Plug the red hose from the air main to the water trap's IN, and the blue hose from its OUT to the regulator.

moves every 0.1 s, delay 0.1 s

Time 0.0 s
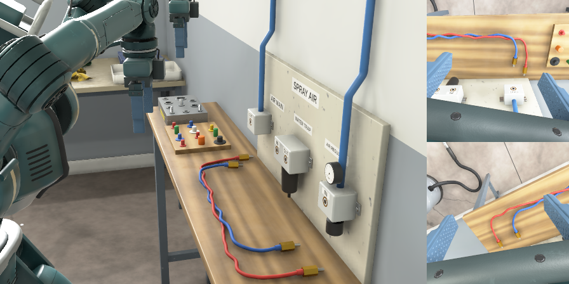C521 R471586493500600500502500600110e444544424 L487570580500600500502500600110e422540611

hold
B502502498
B507509493
B513517487
B518523481
B521528477
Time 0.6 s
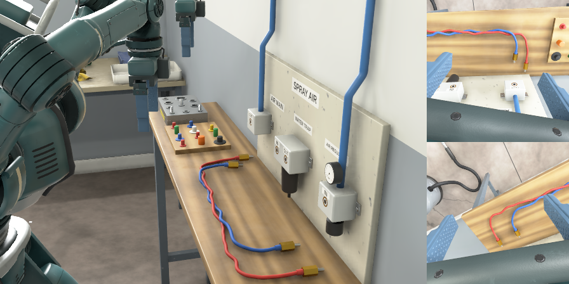C521 R475586496500600500505500600110e445544426 L492570581500600500504500600110e427540613

B523529476
B522528477
B519524480
B514518485
B508510492
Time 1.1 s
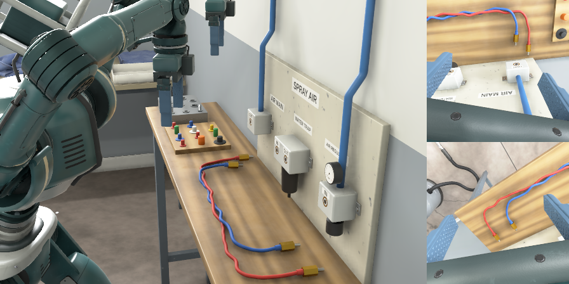C521 R486586503500600499513501599110e450544436 L510570587500600499513501599110e448540624

hold
hold
hold
hold
hold
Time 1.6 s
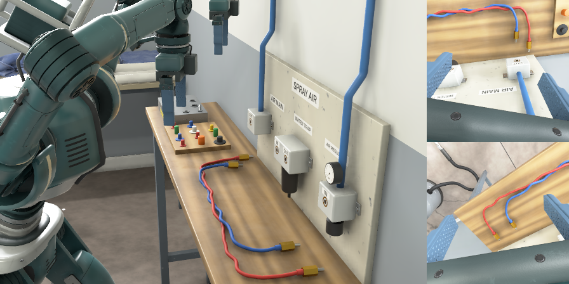C521 R486586503500600500514500599110e451544437 L512570587500600500514500599110e452540625

hold
hold
R509508495500499498492 L501511505500499498492
R519518490501497497479 L502523510501497496479
R528527485501496495500 L503535515501496494500
R534532482501495493476 L504542518501495492476
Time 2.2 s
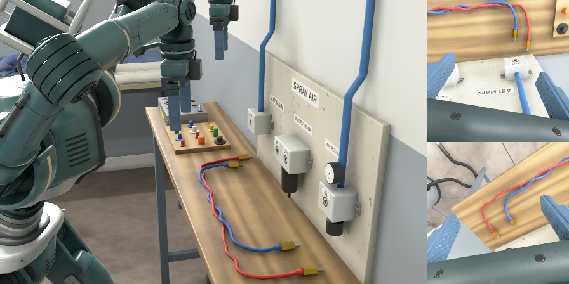C521 R490590501502600500512500599098e452547435 L512575589503600500511500599098e450541629

R536534481501494493500e507518486 L504545521501494492500
R537535481500494493481e506517488 L504545520501494492481
R537535480500495492500e507519488 L504546520501495492500
R537535480500495492482e507521488 L504545520501495491482
R537535480500494492500e507521490 L504544520500495491500
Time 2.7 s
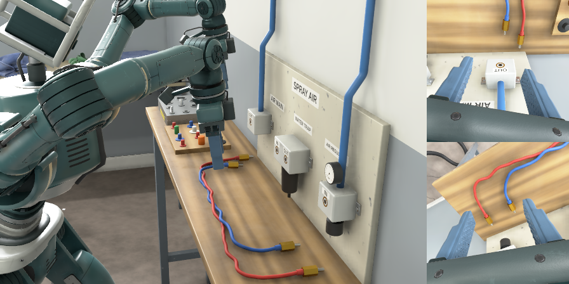C521 R510608490515599502502497600062e457557428 L515599600518598503501497600062e445553643

R537535480500494492493e507521491 L504546521500494492493
R537534480500495492500e507521492 L505545521500494492500
R537535479500495493500e508522494 L504545520500495491500
R537534480500495492500e508522495 L504545519500495491500
R536534481500495492500e508521497 L505544519500495492500
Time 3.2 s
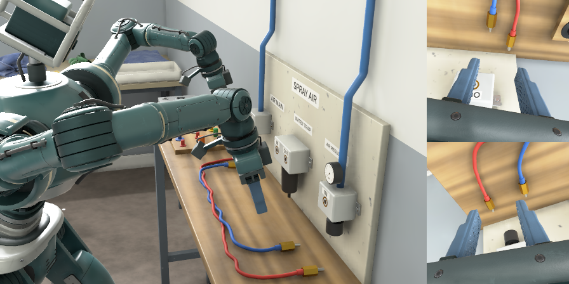C521 R530628480528596505490498599046e461569424 L517624611533594506490498599046e440574656

R529529486499496494500 L506536514500496493500e499586510
R521523491499497495500 L506528509500497495500e501585501
R518520494500497495500 L505524509500497496500e498559495
R514520496 L505521508e496529496
R511519498 L506519505501499499500
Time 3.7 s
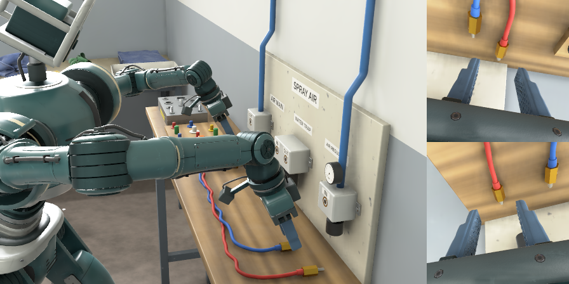C521 R545643473538592507482500598046e465578423 L520643618544590507483501599046e439613659

R507510500 L505511503
hold
hold
hold
R500500500
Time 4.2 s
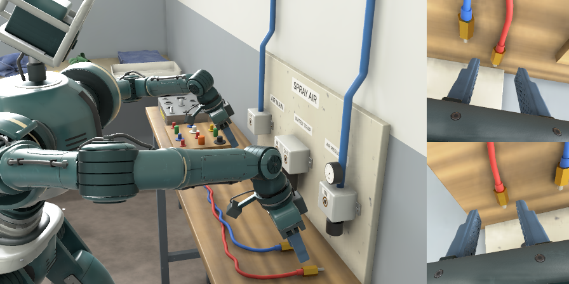C521 R548648472538592507482500598046e467581425 L522648619545589508482500598046e438615659

Le501509498
Le502519495
Le503523493
hold
hold
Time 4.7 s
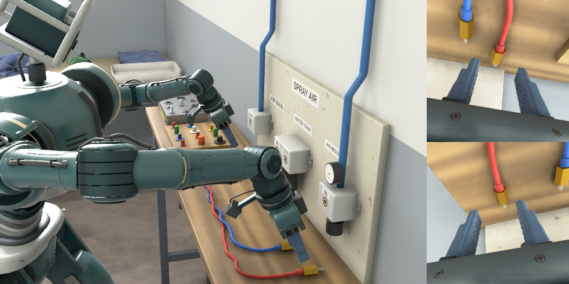C521 R548648472538592507482500598046e467581425 L522648619545589508482500598046e439622657

hold
R505513503500500500493 L507513501500499500493
R510527506499500500486 L514525503500499500486
R512531506 L516528504
R510525504 L513524503
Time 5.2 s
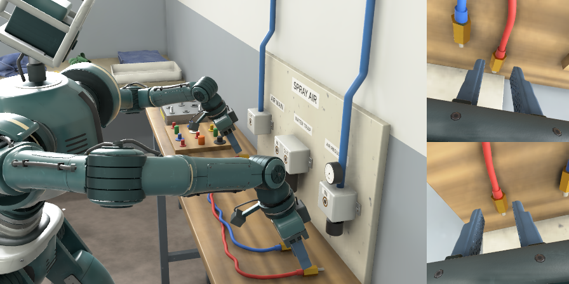C521 R551655474538592507482500598033e469584427 L526655620545589509481500598032e440624656

R507517501 L509517501
R504511500 L505510500
R502505500 L502505500
R501502500 L501502501
hold
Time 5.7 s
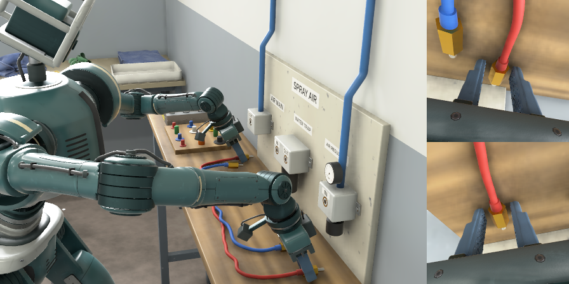C521 R554662475538592507482500598032e473589430 L529662621545589509481500598032e442628654

L500500500
R500500500500500500468 L500500500500500500468
hold
hold
hold
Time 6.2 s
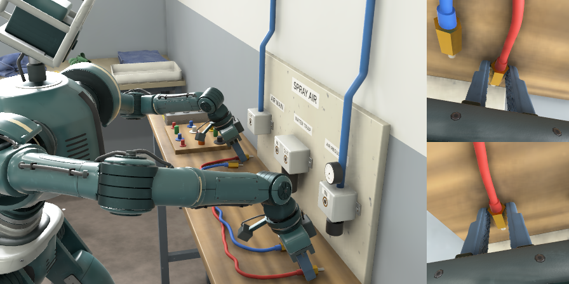C521 R554662475538592507482500598020e473589430 L529662621545589509481500598020e441628654

hold
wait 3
R496489500 L497495499
R491478501 L494489499
R486467508 L492484499
R483464517500499500500 L491481498
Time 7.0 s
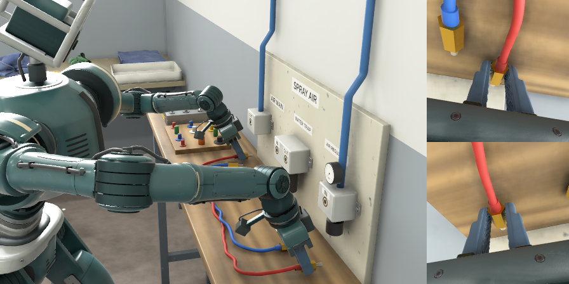C521 R552658475539592507482501598019e471587429 L528660621545589509481500598019e441627655

R485470530 L490479498500499501500
R487479539e506483517 L490479498
R489484545500499500500e509484523 L491479496499499500500
R490486546 L491479494499499500500
R491487546501499500500 L492479492500499500500
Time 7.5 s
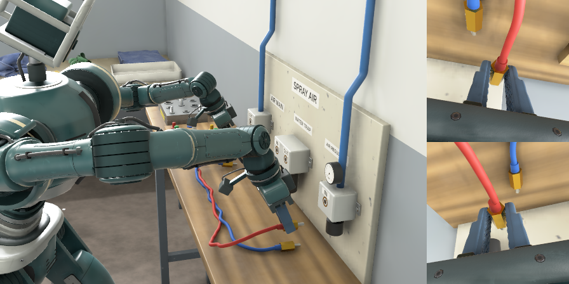C521 R544643492539592507480501598019e472577434 L523649619544589509480500598019e440622657

R491487546 L495480490
R491487546 L496481487500499500500
R491487547501499500500 L497482485
R490487546 L499483484499499501500
R490487546500499500500e505490536 L500484483e523504491
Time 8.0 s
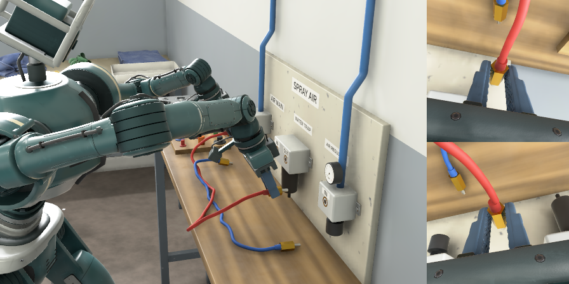C521 R539636517538592508479500598019e477572450 L520638613545589510479500598019e446618656

R490487546 L500485483500499500500e522500491
R491487545 L500485483e521496492
R492489540501499499500 L500486484e519495492
R493491534 L500488486499499500500e516494493
R494492526 L500491490e511494496
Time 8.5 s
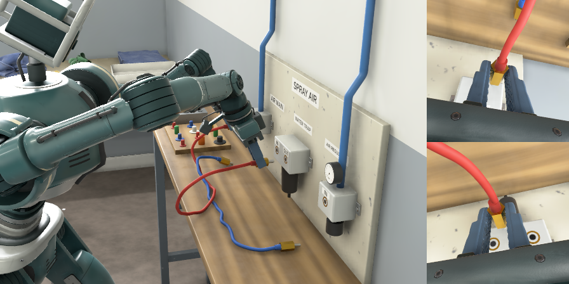C521 R533630541538592508477501597019e479569469 L520629604544589511477500597019e458618651

R496495517 L501494493e508496497
R499497509
L500499499
hold
hold
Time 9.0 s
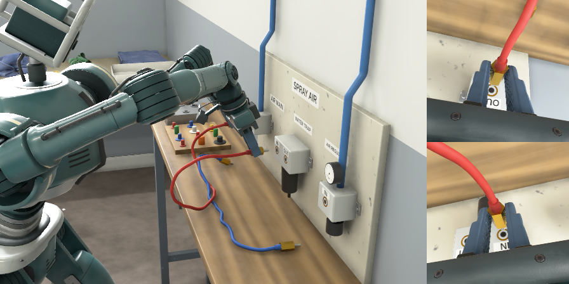C521 R532627550539592509477500597019e478568476 L520627601544589510477500597019e461616650

hold
R506501500500501501500 L506501501e500496501
R512501500 L511501503e500492502
R512501500 L512500503e501493501
R509501501 L509500502e501494501
R508500502 L508500502e501496500
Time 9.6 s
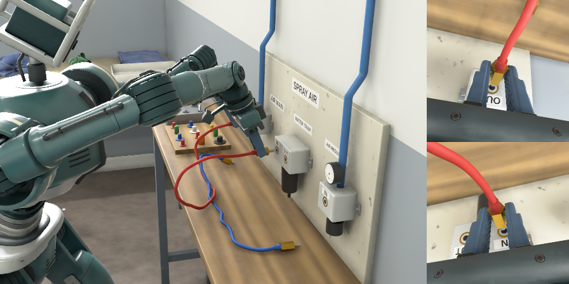C521 R535628550538592509477500597019e479570478 L524627602544589510476500597019e462614650

R509500502 L509500503e502497499
R513500503 L512500502500500499500e504499498
R516501503 L516501503
R518501504 L518501504
R518501504 L518501504
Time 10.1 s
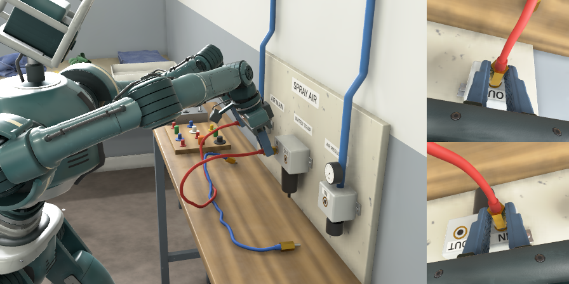C521 R540627551537593508477500597019e479573483 L528627603544589511477500597019e463613649

R517501503 L516501504
L513501503
R507501501 L506501501
R500501499 L500501500
R497501499 L497500499
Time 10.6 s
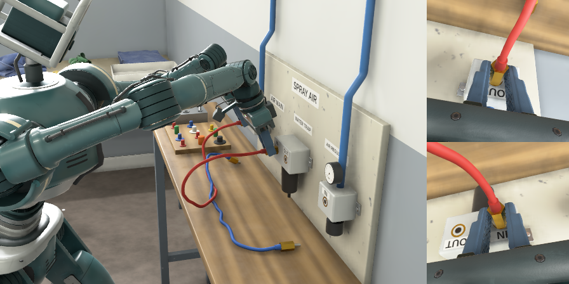C521 R541627551536593508477500597019e479574484 L529627604543590510477500597019e464613649

R497500499500501499500 L496500499
R499500499 L498500499
R501500499 L500500500
L501500500
hold
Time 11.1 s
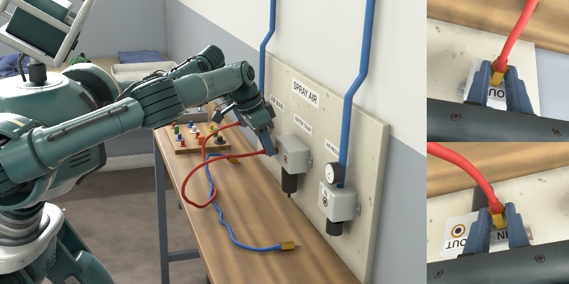C521 R541628551538592509477500597019e479573482 L529627603545589510477501597019e463613650

hold
R500500500500500500522 L500500500500500500522
hold
R500500500
hold
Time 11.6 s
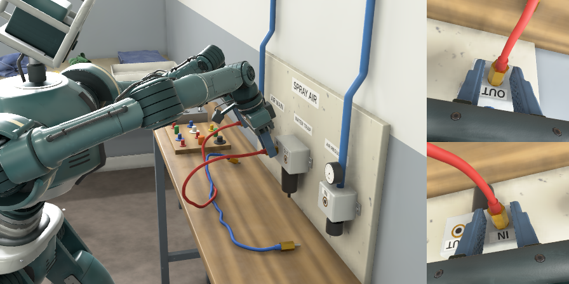C521 R541628551538592509477500597036e479573482 L529627603545589510477500597037e463613650

hold
hold
R497494499 L497494499
R493482498 L491483498e502489500
R491478490 L487480493500497501500e505486500
R494485477500501500500 L485488486500493501500e511488495
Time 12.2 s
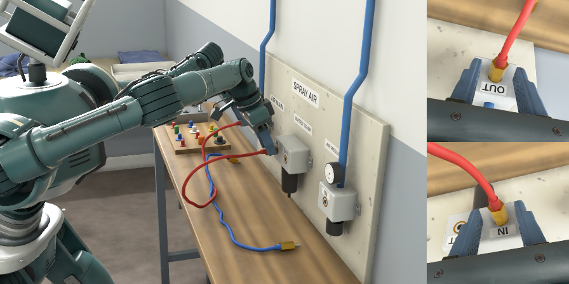C521 R539624551538592509477500597041e479571481 L528624603545589510477501597041e463611650

R497496465500501501503 L485496478499490502503e516491491
R498504456500501501500 L483498474498488503500e520489487
R497512453500502500500 L480498471498486502500e519480488
R498520454 L479500471499486502500e518471488
R498524456500501501500 L480506474499486502500
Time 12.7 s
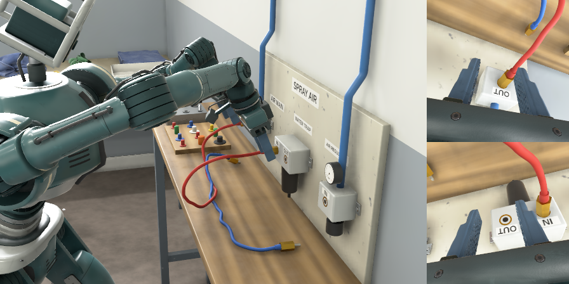C521 R537623531538592508480500598044e477567462 L518620591539591517458501591044e472603645

R499525456500502501500 L482515478499485502500
R499524455 L485523481499485502500e513489486
R498524456499501500500 L487528485499485501500e509489490
R500525460499501500500 L489529488499486501500e508493491
R503527468500502500500 L490528490500488501500e509494489
